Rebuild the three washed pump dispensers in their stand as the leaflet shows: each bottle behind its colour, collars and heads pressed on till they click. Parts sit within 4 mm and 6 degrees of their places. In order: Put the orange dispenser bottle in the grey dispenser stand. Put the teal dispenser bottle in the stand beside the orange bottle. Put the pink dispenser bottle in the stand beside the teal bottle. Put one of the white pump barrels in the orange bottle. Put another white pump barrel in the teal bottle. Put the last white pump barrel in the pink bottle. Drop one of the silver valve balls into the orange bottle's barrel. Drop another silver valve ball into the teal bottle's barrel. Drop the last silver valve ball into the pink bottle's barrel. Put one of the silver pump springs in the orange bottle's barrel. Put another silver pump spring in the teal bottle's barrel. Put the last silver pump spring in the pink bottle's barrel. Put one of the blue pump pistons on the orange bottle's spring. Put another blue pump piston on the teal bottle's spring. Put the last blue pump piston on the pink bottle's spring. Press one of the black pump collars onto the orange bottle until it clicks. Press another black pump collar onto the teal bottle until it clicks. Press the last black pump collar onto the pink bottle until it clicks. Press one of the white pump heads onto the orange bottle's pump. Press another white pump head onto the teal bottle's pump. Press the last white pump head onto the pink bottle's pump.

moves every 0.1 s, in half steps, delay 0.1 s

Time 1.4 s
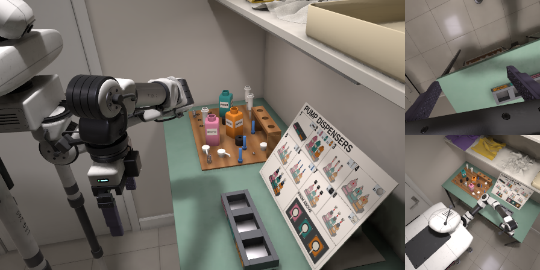C531 R454602359500600500500500600110e474581440

hold
R500494500
R500480500e500482500
R500462500e500464500
R499450499e500452500
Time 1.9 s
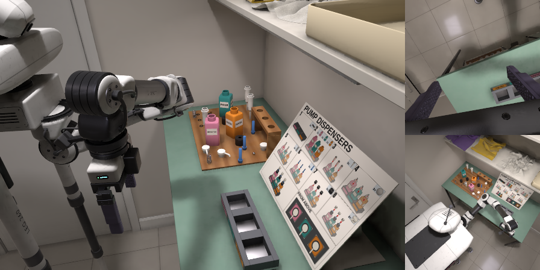C531 R454600359500600500500500600110e474580440

R499448499e499450499
R500454500e500454500
R500466500e503460503
R500484500
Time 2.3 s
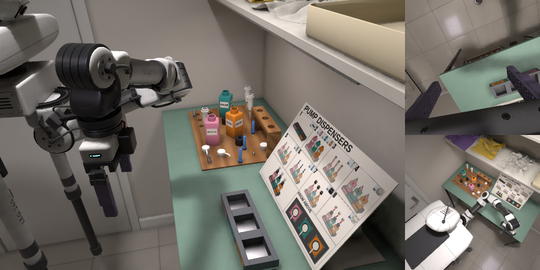C531 R454590359500600500500500600110e474570440

hold
hold
hold
hold
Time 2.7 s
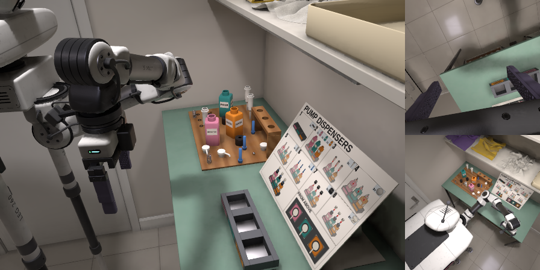C531 R454589359500600500500500600110e474567440

R502498526e491480538
R503500554e485472570
R504500588e476468605
R503498605e476488613
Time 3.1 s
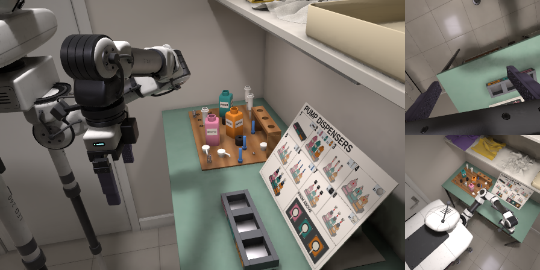C531 R455589366500600500500500600110e473564447

R506498614e474504618
R505500616e460500620
R505500616e450500621
R504500615e436496620
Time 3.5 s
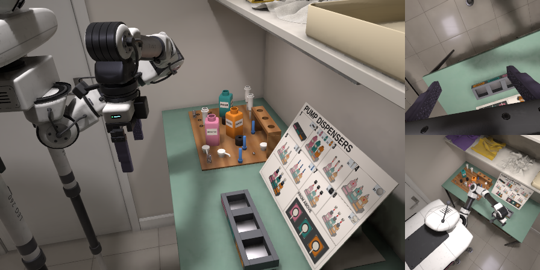C531 R456589389501600500500500600110e467563470

R504500615e432506613
R505500616e419504611
R505498616e407502606
R504498615e399502597
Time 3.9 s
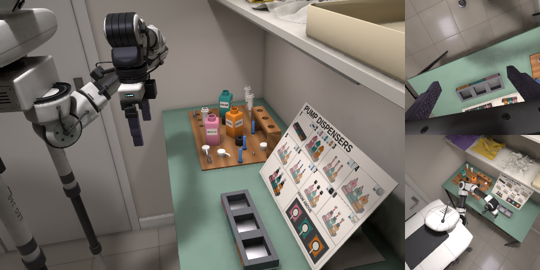C531 R457589412501600500500500600110e453564494

R504500615e388500588
R506500614500498500500e379496577
R507500615e376498566
R506500614e373492550
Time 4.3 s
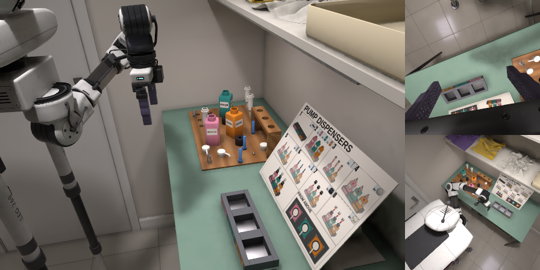C531 R458589436500600499499501600110e430564513

R504500609e388496537
R504500599e405500526
R503500572e429494513
R502500547e456494505
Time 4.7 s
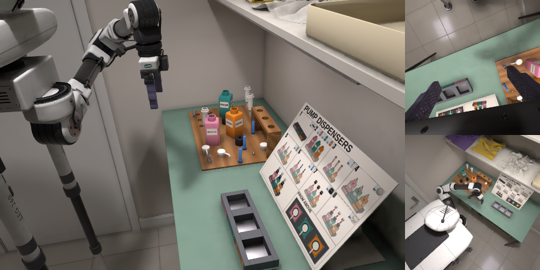C531 R459589457500600499499501600110e407564522

R502500520
R501500507
hold
hold
hold
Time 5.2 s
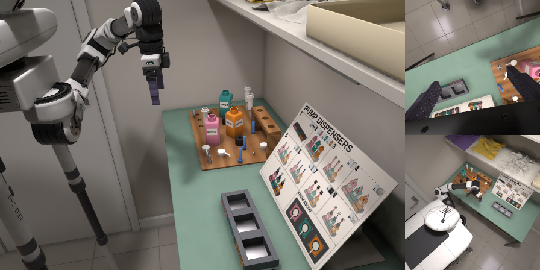C531 R460589461500600500499500600110e401564523

B503504502
B507511506
B513519510
B518526514
B523532517
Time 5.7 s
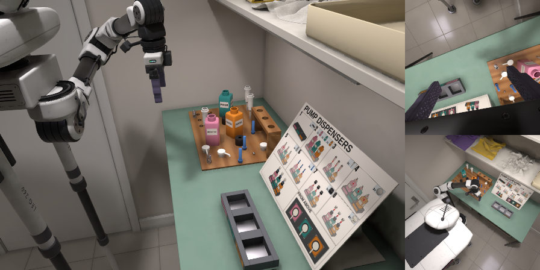C531 R462589466500600500497500600110e403564528

B526538520
B528541522
B529543523
R500500500 B529542523
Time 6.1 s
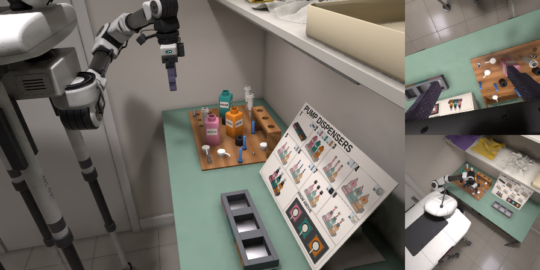C531 R470589489500600500492500600110e408564546

B527540521
B525537520
B522533517
B518526514
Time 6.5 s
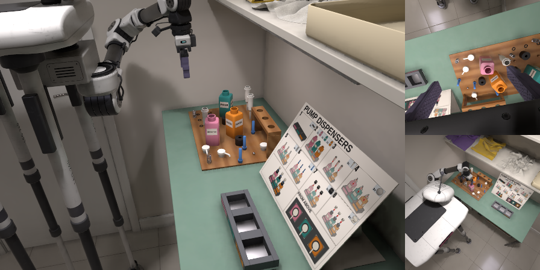C531 R478589517500600500485500599110e412564572

B513519510
B508511507
hold
hold
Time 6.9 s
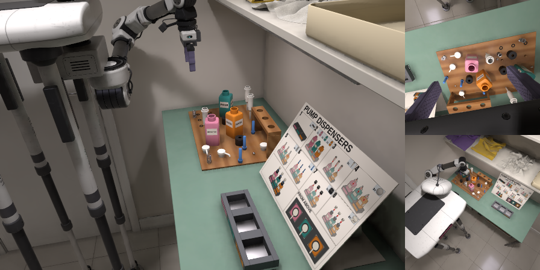C531 R481589528500600500483500598110e413564579

hold
hold
hold
hold
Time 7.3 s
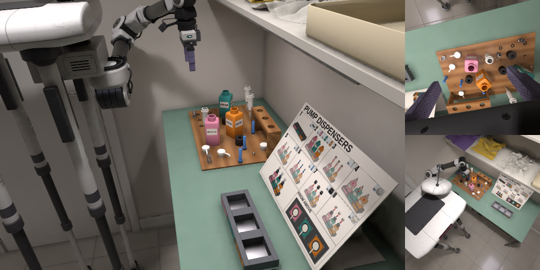C531 R481589527500600500483500598110e413564579

hold
R508500517500496500500
R517506536500492500470e491504502
R527534557500488500500e473496497
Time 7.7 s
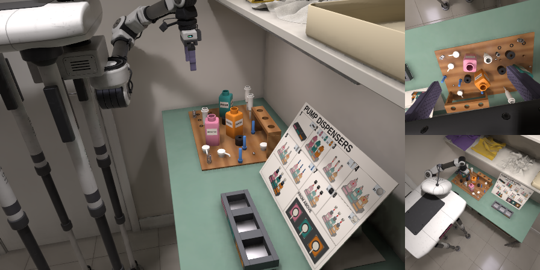C531 R482589530500600500481500598110e413564579

R533566567500484500500e472506501
R544588563500480500500e491524508
R554594551500480500500e518534514
R568592530501478499500
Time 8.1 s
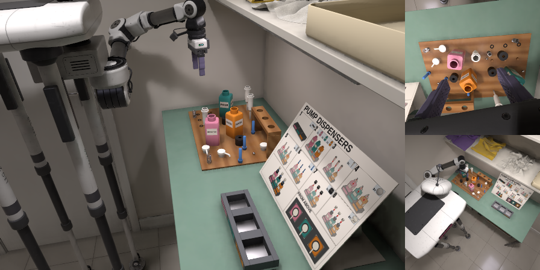C531 R490602542500600499469500595080e410566580

R579588512501476499500
R587584494501474499500
R590580480501474499500
R592578473500476497500
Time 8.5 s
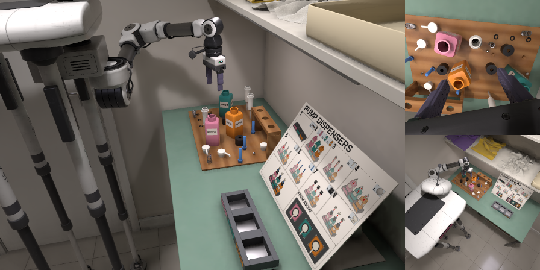C531 R505620544499600500454500589080e421571582

R586576473500478497500
R565568479501482499500
R540556485501488499500
R519532491
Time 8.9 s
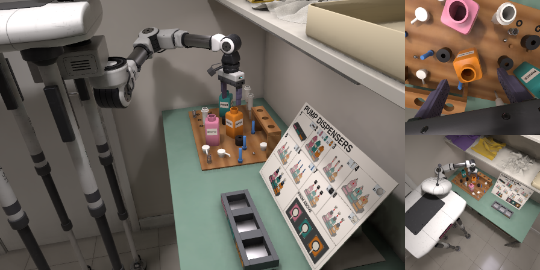C531 R520634539499600500442499581080e438576580

R507512496
hold
hold
R501514499500498500500
R503528497
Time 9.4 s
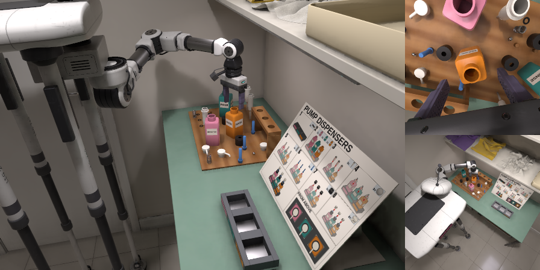C531 R522637538500600500441500580080e441578580

R503536497
R501536499
R500534500
R500534500
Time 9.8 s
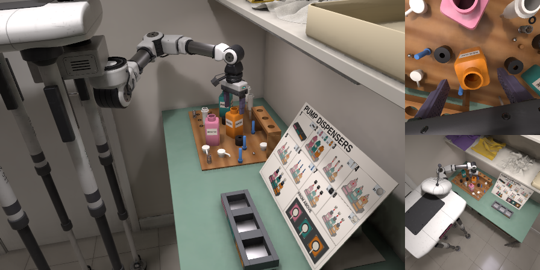C531 R522644538500600500440500580080e442581580

R499534499
R500532500
R500520500
R500508500
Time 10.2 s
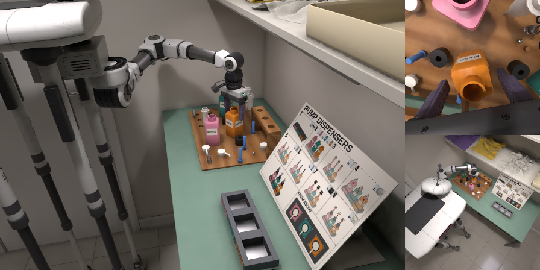C531 R522650538500600500440500580080e442584581

hold
R500500500499500499469
R500500500
hold
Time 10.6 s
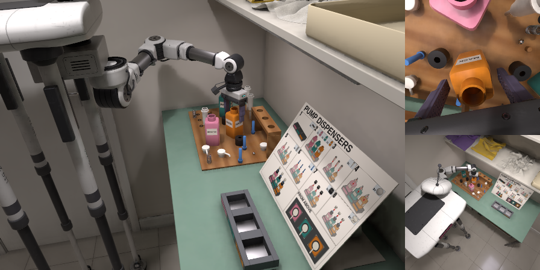C531 R522651538500600500440500580080e442585581

hold
hold
hold
hold
hold
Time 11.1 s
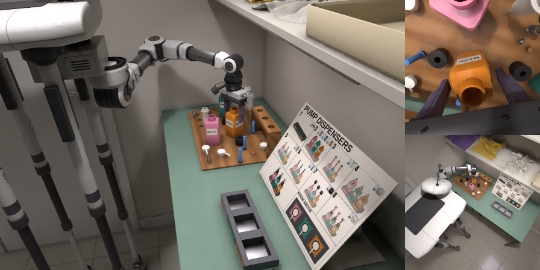C531 R522651538501600500440501580069e442585581

hold
hold
hold
R500500500500500500491
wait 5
R499476499
R500450494501498501500
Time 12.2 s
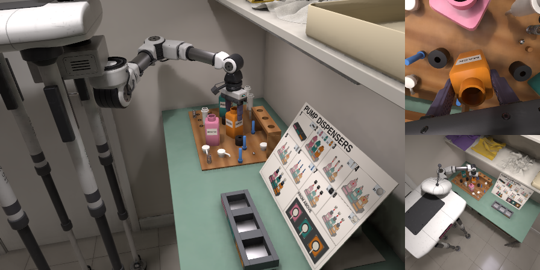C531 R522651538501600500440501580057e442585581

R500436482501494501500
R496436463500492500500
R493442436499488501500
R492448413499482501500
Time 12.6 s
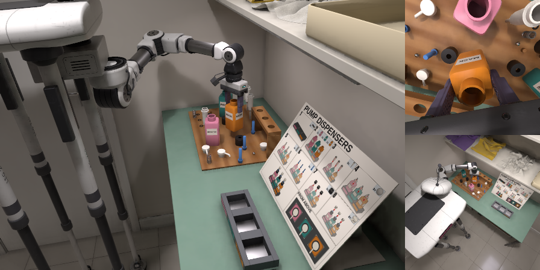C531 R522639533501600500437500577057e442579579

R491460395500478500500
R490472385500478500500
R493482382500478500500e560464459
R496490379499476501500e566470454
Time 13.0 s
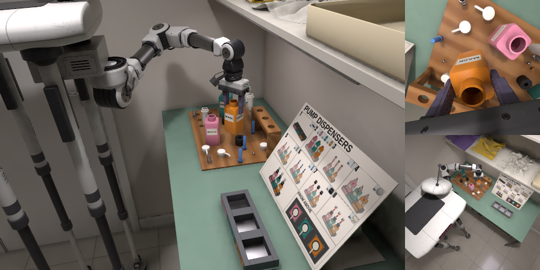C531 R520631511500600501426500567057e451571574

R499496380500476500500e579502453
R499500380499476499500e582514450
R502502380499476499500
R503504381500474500500
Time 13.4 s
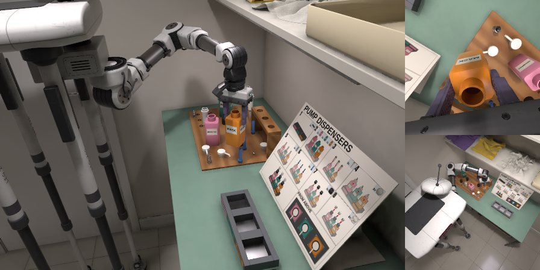C531 R519631487501600501415500553057e466570564

R505506380500476500500
R505508380497476500500e576520423
R505508380497476500500e573530420
R506510381500476500500
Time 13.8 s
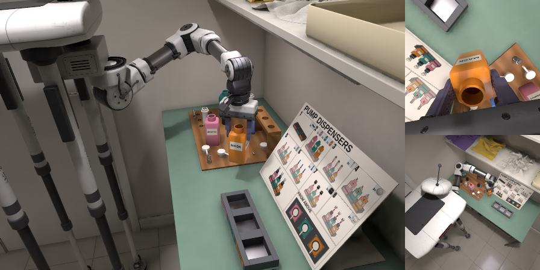C531 R519632462500600500407500538057e482569548

R506508381501476499500
R505508380499476499500
R503510381499476499500
R506510381500476500500
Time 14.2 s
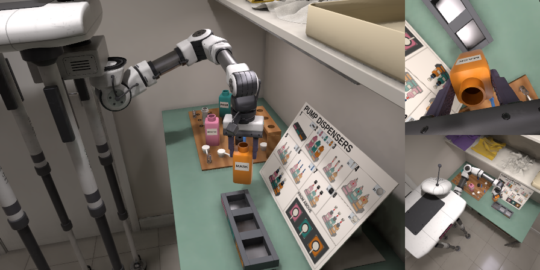C531 R520634438500600500402500521057e494570528

R505510380500476500500
R505508380499476499500
R506510381499476499500
R506510381499476499500
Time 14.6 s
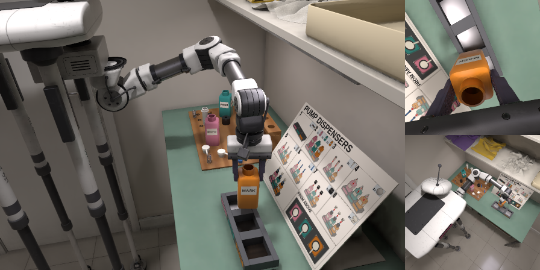C531 R521636414500600501400500504057e500572505

R506510381499476499500
R506512387499478499500
R504522412499482499500
R503530444499488499500
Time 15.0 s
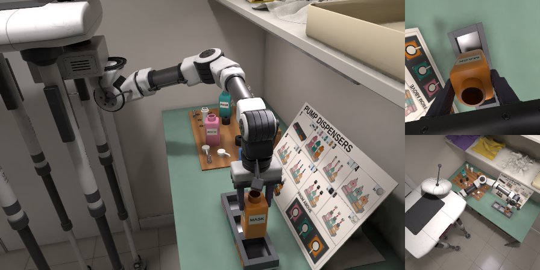C531 R521638390500600501401500488057e501575481

R504522475
hold
hold
hold
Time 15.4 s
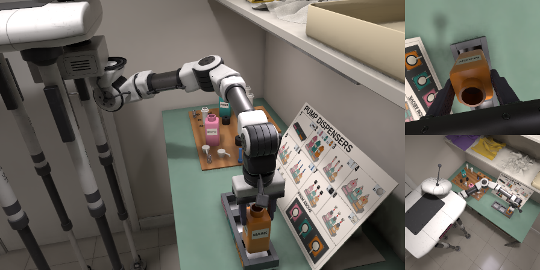C531 R522642385500600500401500484057e500578473

R502510496
R502520493
R502526493
R501524499
